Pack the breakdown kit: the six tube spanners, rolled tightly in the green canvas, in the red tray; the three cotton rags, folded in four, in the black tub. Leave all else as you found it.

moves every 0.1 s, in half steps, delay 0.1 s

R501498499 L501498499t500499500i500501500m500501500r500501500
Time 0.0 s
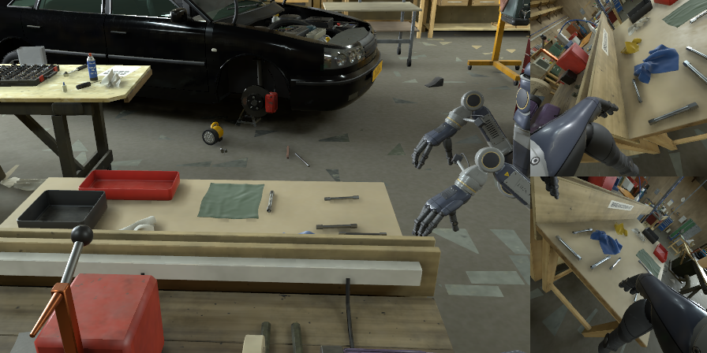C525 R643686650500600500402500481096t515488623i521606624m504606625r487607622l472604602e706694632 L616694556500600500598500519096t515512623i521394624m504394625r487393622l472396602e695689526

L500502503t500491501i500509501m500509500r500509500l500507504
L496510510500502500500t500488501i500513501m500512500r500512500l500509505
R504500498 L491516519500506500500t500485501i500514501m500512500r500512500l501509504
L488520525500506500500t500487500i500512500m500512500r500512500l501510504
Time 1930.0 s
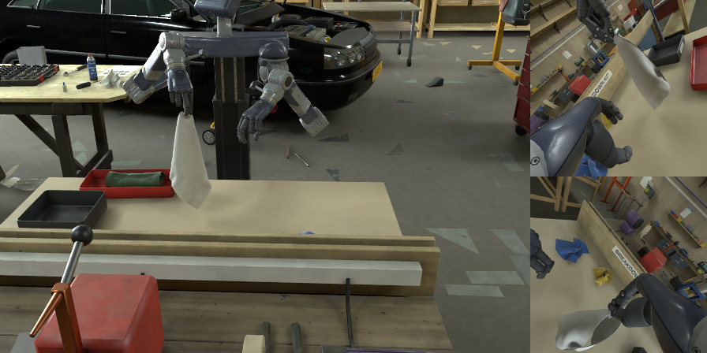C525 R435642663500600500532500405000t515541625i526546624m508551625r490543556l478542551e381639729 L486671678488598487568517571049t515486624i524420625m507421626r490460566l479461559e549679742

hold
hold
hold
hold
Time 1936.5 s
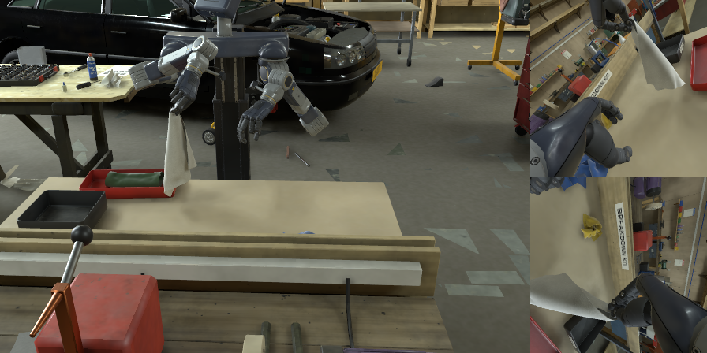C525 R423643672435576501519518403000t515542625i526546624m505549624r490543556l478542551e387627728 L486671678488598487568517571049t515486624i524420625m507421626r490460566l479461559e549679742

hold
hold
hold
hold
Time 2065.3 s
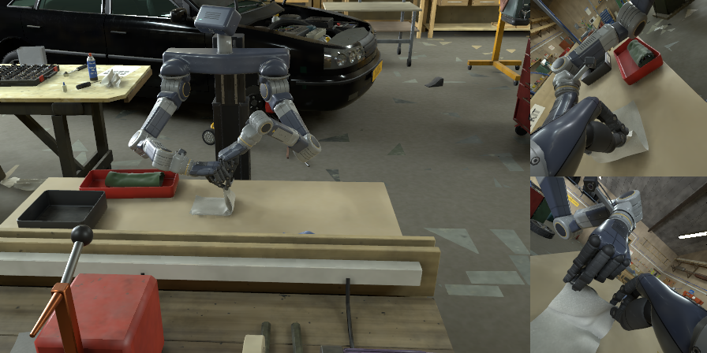C525 R462711664556583496583444495000t517541623i525554626m504548623r490543556l478542551e378696731 L464711688499600499599501514000t513459624i524456624m506451627r490457556l478458551e540701730

R470502503 L468502506502498483500
R470504503e485496505 L466504507502500483500
R469506501 L466504507502500483500
R469508501 L468506506502500483500
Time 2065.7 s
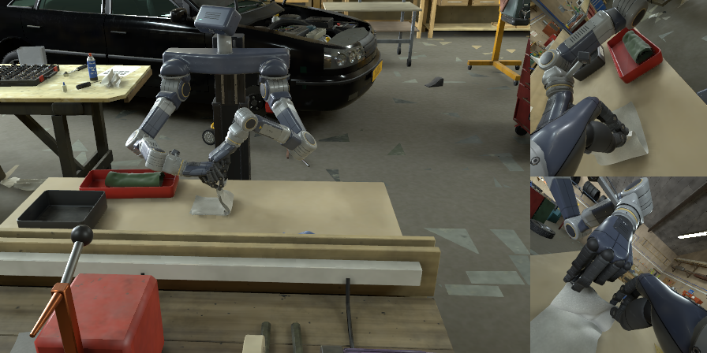C525 R456712664556583496583444495000t517541623i525554626m504548623r490543556l478542551e375696733 L457712688512599501598488515000t513459624i524456623m506451627r490457556l478458551e534696723

R469510501501500499500 L466510504502500483500
R469510501 L465510506502500483500
R470510503 L468512506502500483500
R473510502 L472510507502500486500
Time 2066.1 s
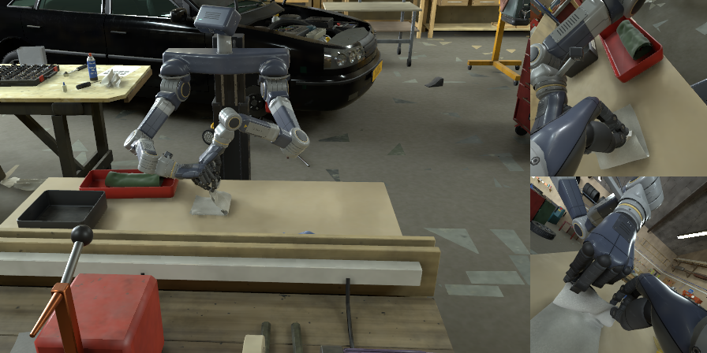C525 R450714665557582497582443495000t517541623i525554626m504548623r490543556l478542551e373697735 L451714689525597503596475514000t513459624i524456623m506451627r490457556l478458551e526691717

R479508502499502499500 L479506505502500489500
R486506501 L486504503501500493500
L493502505
hold
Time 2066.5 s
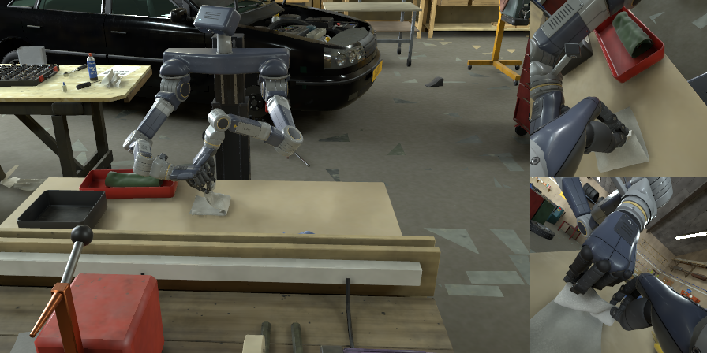C525 R446716665558582496582442495000t517541623i525554626m504548623r490543556l478542551e372698737 L447715689530595504594469514000t513459624i524456624m506451627r490457556l478458551e522689715

L502500504500500500500
hold
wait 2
R494504500 L493504505501500496500e493488493
R489510500 L485510505502498491500
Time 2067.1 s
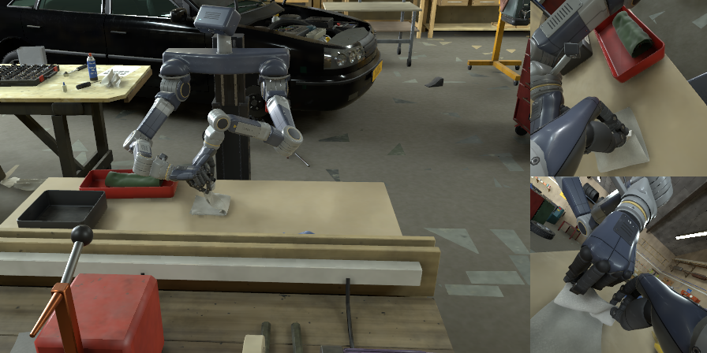C525 R446716665557582496582442495000t517541623i525554626m504548623r490543556l478542551e372698737 L447716689531595504594469514000t513459624i524456624m506451627r490457556l478458551e521688715

R483516501 L479514505502498489500
R480520501499500499500 L475518504504498484500
R479520499 L475520504502496483500
R477520498 L475522504502496483500
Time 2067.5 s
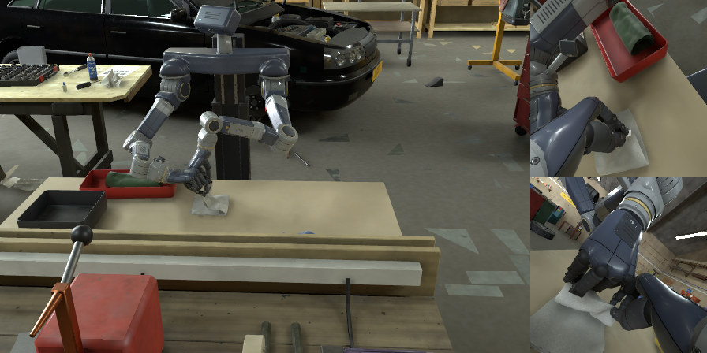C525 R443719665558581496581442495000t517541623i525554626m504548623r490543556l478542551e372700738 L443719689540591507590459515000t513459624i524456623m506450627r490457556l478458551e513684713

R479520499500500500500 L475522504504498484500
R479522499 L475522504504498484500
R480522501499500499500 L476524505504500487500
R480522501 L479524505501500490500
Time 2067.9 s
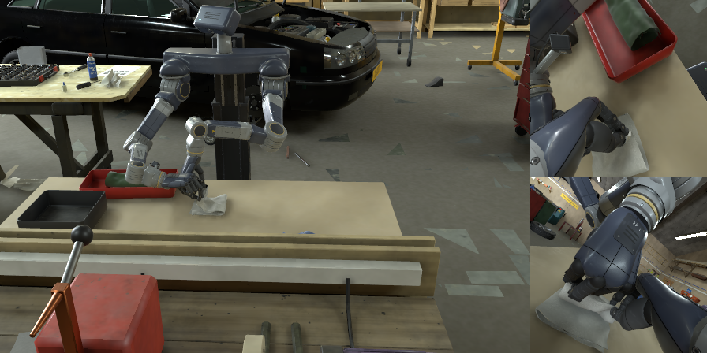C525 R438724665558581497581442495000t517541623i525554626m504548623r490543556l478542551e372701739 L438724689551586510584448516000t513458624i524456623m506450627r490457556l478458551e503682712

R483522501e497496497 L482522505501500490500
R486520501 L483520506501500490500
R489514500 L487516505501500493500
R493510502 L492512506
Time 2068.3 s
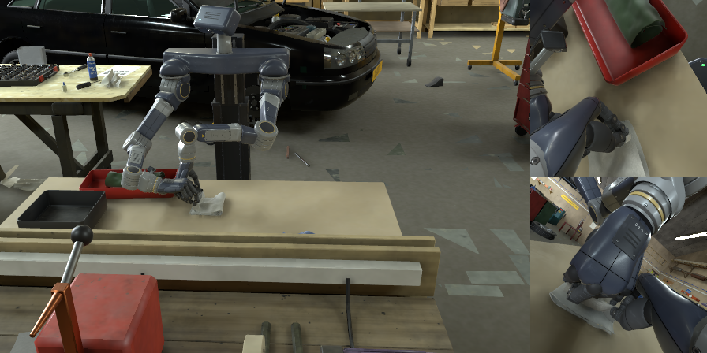C525 R434728665559581497581441496000t517541623i525554626m504548623r490543556l478542551e371701739 L434728689557581511580442515000t513458624i523457623m506450627r490457556l478458551e496681713

R497506500
L500502506500500500500
hold
hold
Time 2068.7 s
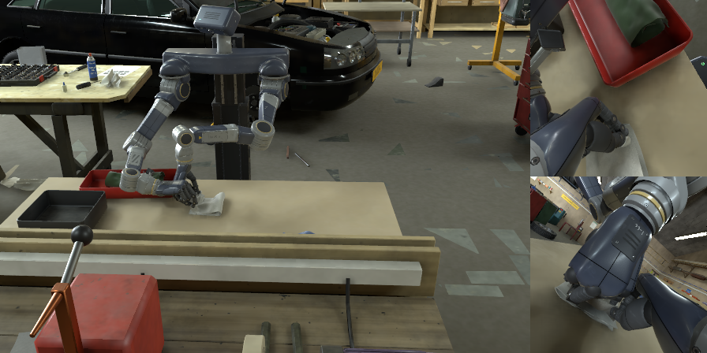C525 R433729665559581497581441496000t517541623i525554626m504548623r490543556l478542551e371701739 L433730689558581511579441515000t513458624i523457623m506450627r490457556l478458551e496681713

hold
R501504499 L499504510
R500508497 L496506513
L498506511
R500502497500502500500
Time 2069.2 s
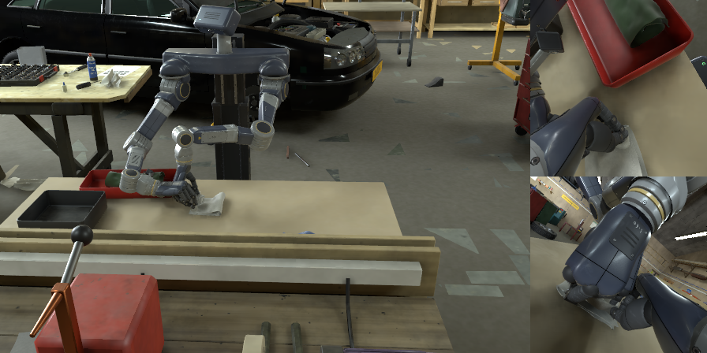C525 R433730665559581497581441496000t518542623i525555626m504548623r490543556l478542551e371701739 L432730690558581510579441515000t513457624i522460621m506449628r490457556l478458551e495682713

hold
hold
R503498503500500500500 L501498501500500500500
hold
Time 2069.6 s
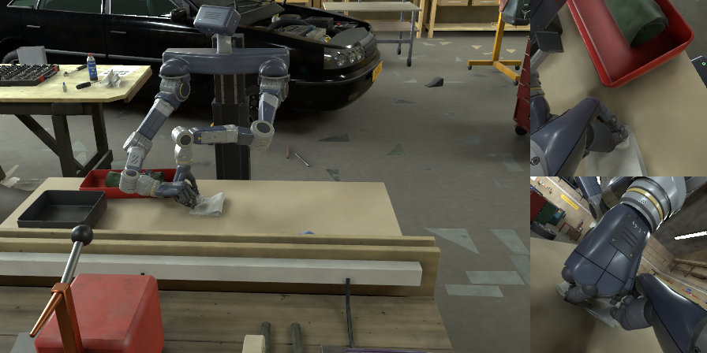C525 R433730665559581497580441495000t518542623i525555626m504548623r490543556l478542551e371701739 L432731689558581510579441515000t512457624i522460622m506449628r490457556l478458551e495682713

R501500501
hold
R503498503 L501498501
hold
hold
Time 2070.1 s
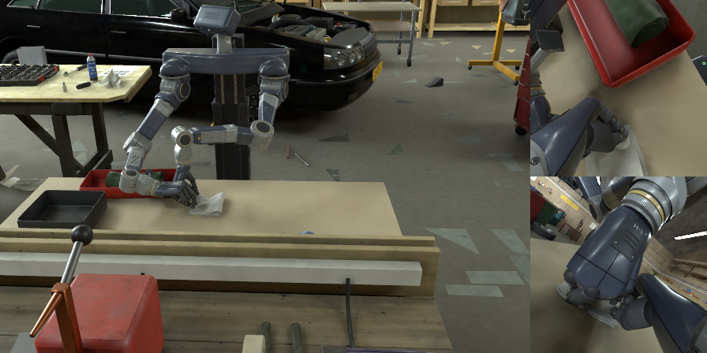C525 R433730665559581497580441495000t517542623i525555626m504548623r490543556l478542551e371701740 L432730689558581510579441515000t512457624i522460622m506449628r490457556l478458551e495682713

R501500501
R501498501
hold
R503498503
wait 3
R501500501t501521490i496487494m501493496 Lt506477490i498504498m499516490
R501502499t499512495i497492497m502499499r500499502l501499502 L502500507t504487494i500498500m500508493r500501502l501501502
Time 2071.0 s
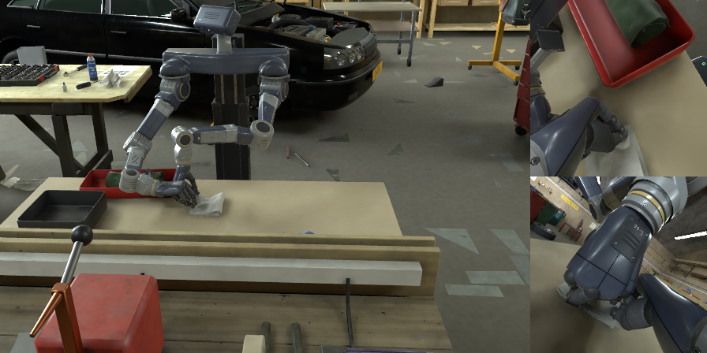C525 R433730665559581497580441495000t517542623i525555626m504548623r490543556l478542551e371701740 L432730689558581510579441515000t512457624i522460622m506449628r490457556l478458551e495682713

R501502496499502501500t498499499i499501499m502508501r500499504l501498505 L500502511501500501500t503502499i502487503m501496497r500502506l501501503
Rt497491501i499506500m502512502r500498508l501497506 Lt503510501i501484503m500491498r500503508l501502507
Rt496489501i499505499m501512502l500499506 Lt503513502i501484501m499492498
Rr500499504 Lt503512502i501485501m499494499r500501505l500501504
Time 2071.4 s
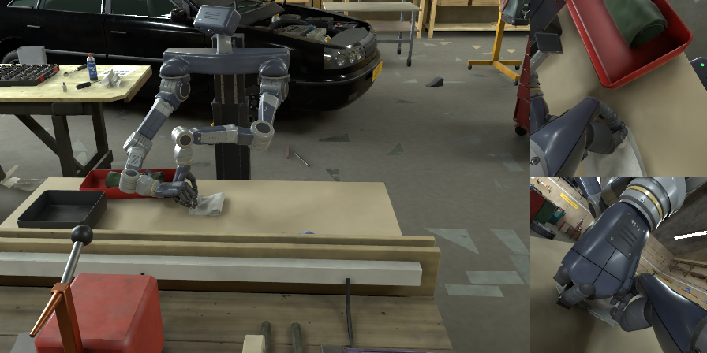C525 R433731664559581496581441495006t516537624i524559625m506558625r490541562l479539556e371701739 L432731690558581511580441515001t514461623i523448624m506442625r490460563l479460556e495682713

Rt500497501m500502501r500500502l500500502 Lt500504501i500493501m500498500r500500502
Rr500500502 Ll500500502
Rm500499500 Lt500499500r500500501l500500501
R501500501 L501500501i500501500
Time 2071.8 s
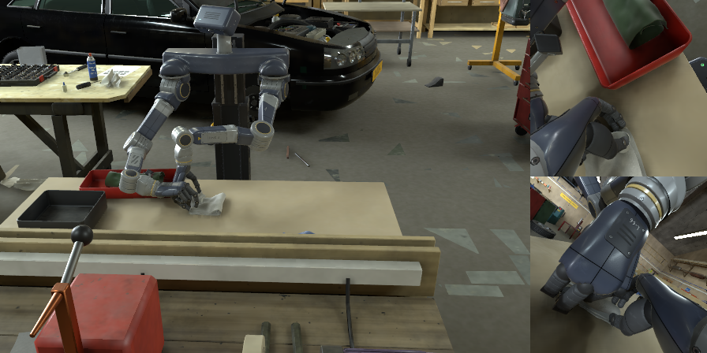C525 R433731664559581496581441495015t515532625i524562625m506562626r490540566l479539559e371701739 L432731690558581511580441515015t515468625i523438625m506438625r490460566l479461560e495682713

R500500503i500499500
R500500503 L500500503
L500500503
hold
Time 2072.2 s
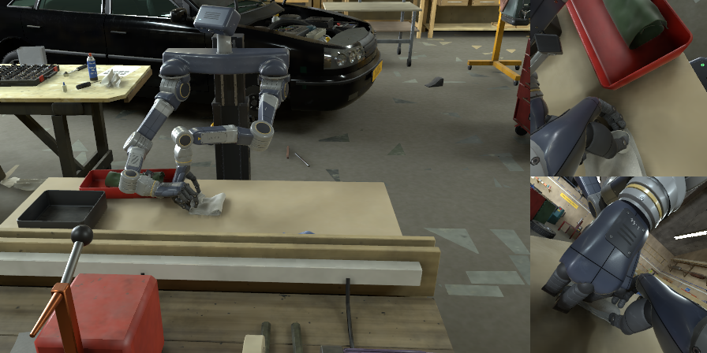C525 R432731664559581496581441495014t515532625i524561625m506561625r490540566l479539559e371701739 L432731690558581511580441515014t515468625i524439625m506438625r490460566l479461560e495682713

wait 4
R503498503 L504498501
R506498503
hold
hold
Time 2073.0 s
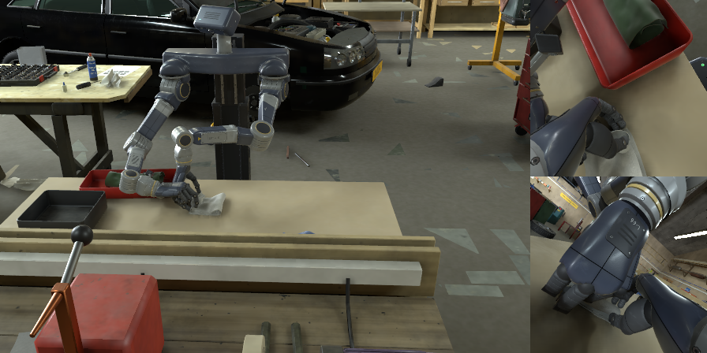C525 R433731664559581496581441495014t515532625i524561625m506561625r490540566l479539559e372701739 L432731690558581511580441515014t515468625i524439625m506438625r490460566l479461560e495682713

hold
R496498502 L497498503
R490498502 L492498503
R485494502 L486496503
R482492502 L483492504
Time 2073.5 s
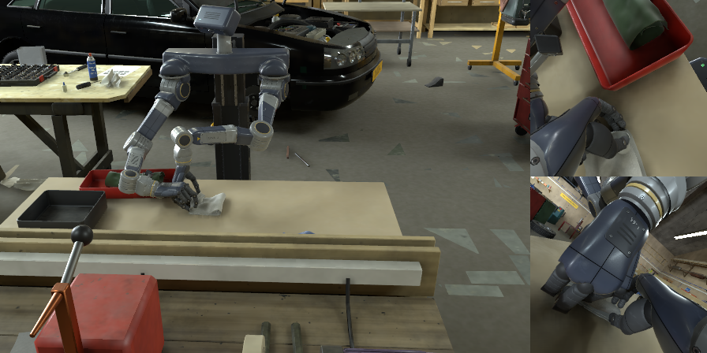C525 R431731664559581496581441495014t515532625i524561625m506561625r490540566l479539559e371701739 L431731690558581511580441515014t515468625i524439625m506438625r490460566l479461560e493682714

R483492501 L482490505
R486490501 L485488505
R487486502 L486488506
R489484500 L489486506
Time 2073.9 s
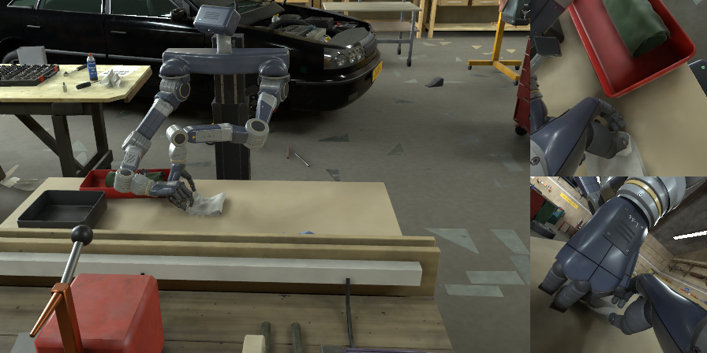C525 R427729664559581496581441495014t515532625i524561625m506561625r490540566l479539559e370700740 L426729691558581511580441515014t515468625i524439625m506438625r490460566l479461560e489680714

R490482499 L492482506
R493482499 L495480506
R494480497 L495480506
R496480499 L496480507
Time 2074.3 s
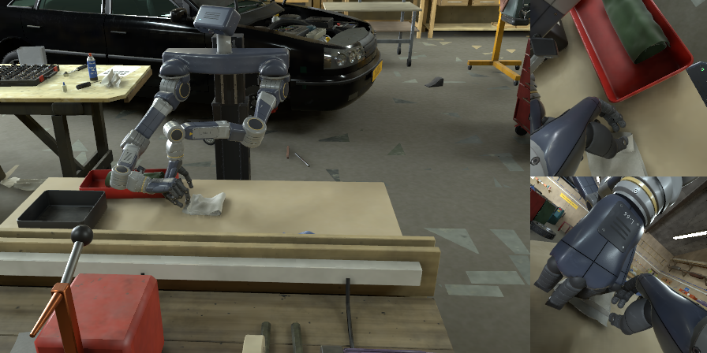C525 R425726663559581496581441495014t515532625i524561625m506561625r490540566l479539559e369698739 L424725692558581511580441515014t515468625i524439625m506438625r490460566l479461560e487678714

R497480500 L497482506
R499482499 L499484504
R499486499 L499486504
R500490500 L502490504
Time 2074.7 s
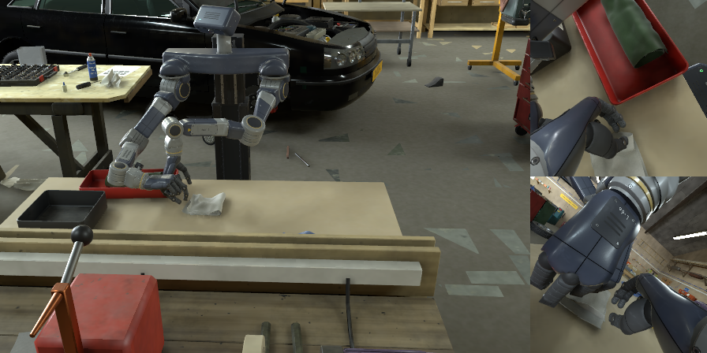C525 R424722662559581496581441495014t515532625i524561625m506561625r490540566l479539559e368697738 L423722693558581511580441515014t515468625i524439625m506438625r490460566l479461560e487676714

L502494504
hold
hold
hold
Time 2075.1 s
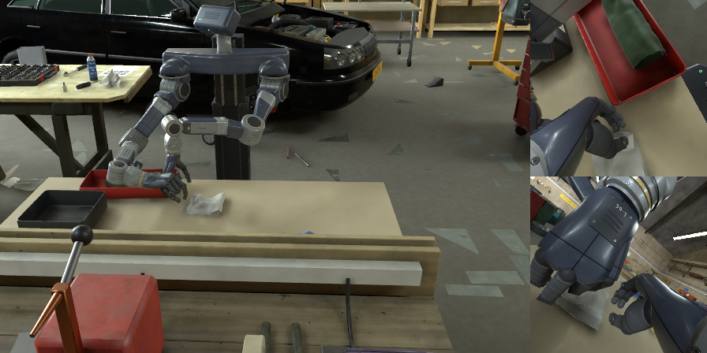C525 R423721662559581496581441495014t515532625i524561625m506561625r490540566l479539559e368697738 L423721693558581511580441515014t515468625i524439625m506438625r490460566l479461560e486676714

hold
R507494501500500506500t500493500i500508501m500508500 L516486512499496507500t500508500i500492500m500492500
R514490499500498508500t500485500i500516501m500515500 L534470526498494514500
R524486500501498514500i500514500m500514500e497482489 L555458535495492520500m500494500e587524488
R530486503501500517500e495482490 L567454540493490526500
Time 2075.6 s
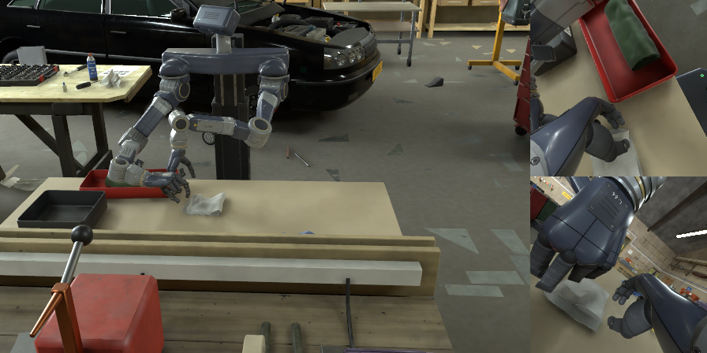C525 R426720662553584497584446495039t515520625i524574626m506574625r490540566l479539559e368695737 L429716697549586511584450519029t515475625i524431625m506431625r490460566l479461560e498680712

R530488506501500517500e497484492 L574460538493488529500
R531492507501500517500 L578470534493488529500
R534492510501500517500 L582478529491488527500
R537494513501500517500 L587482526491488527500
